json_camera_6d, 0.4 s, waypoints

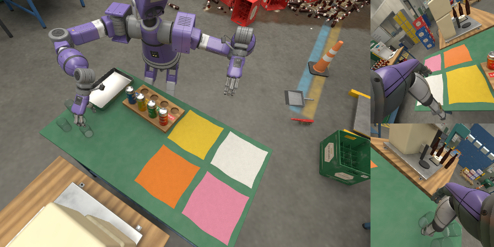R -496 -29 1005, -6 52 85, -38 77 -51, 75, tips 15 1 124, 23 92 125, 6 92 125, -10 40 66. L 206 -193 957, -7 53 85, 18 -83 53, 96, tips 15 12 123, 21 -106 124, 4 -106 125, -13 -107 122. Base. Camera 1035, 6 -53 -85
{"right": {"position": [-0.496, -0.029, 1.005], "rotation": [0.922, 0.356, -0.151, -0.381, 0.774, -0.506], "gripper": 0.075, "thumb": [0.015, 0.001, 0.124], "index": [0.023, 0.092, 0.125], "middle": [0.006, 0.092, 0.125], "ring": [-0.010, 0.040, 0.066]}, "left": {"position": [0.206, -0.193, 0.957], "rotation": [-0.982, -0.185, 0.038, 0.176, -0.828, 0.532], "gripper": 0.096, "thumb": [0.015, 0.012, 0.123], "index": [0.021, -0.106, 0.124], "middle": [0.004, -0.106, 0.125], "ring": [-0.013, -0.107, 0.122]}, "base": [0.000, 0.000, 0.000]}

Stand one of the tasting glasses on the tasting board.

{"right": {"position": [-0.554, 0.004, 1.038], "rotation": [0.922, 0.357, -0.152, -0.382, 0.772, -0.508], "gripper": 0.075, "thumb": [0.015, 0.001, 0.124], "index": [0.023, 0.092, 0.125], "middle": [0.006, 0.092, 0.125], "ring": [-0.010, 0.040, 0.065]}, "left": {"position": [0.206, -0.193, 0.957], "rotation": [-0.982, -0.184, 0.038, 0.176, -0.828, 0.532], "gripper": 0.096, "thumb": [0.015, 0.012, 0.123], "index": [0.021, -0.106, 0.124], "middle": [0.004, -0.106, 0.125], "ring": [-0.013, -0.107, 0.122]}, "base": [0.000, 0.000, 0.000]}
